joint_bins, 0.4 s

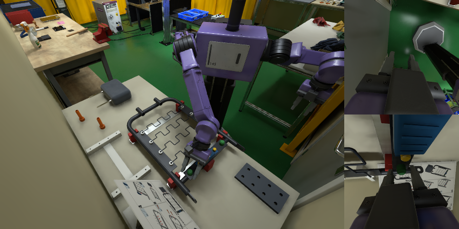R joints 112 -13 25 63 -58 -45 -83, 688 -48 97, 55 -16 -82, 27 96 0, 46. L joints 147 96 52 134 -29 -137 63, 341 351 251, 0 0 -100, -50 -87 0, 40. Torso joints 756. Base. Camera 979 -17 750, -65 -22 -73, -31 95 -2

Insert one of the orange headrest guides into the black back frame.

163 137 131 167 154 110 154 126 128 128 128 128 128 128 128 108 128 128 128 128
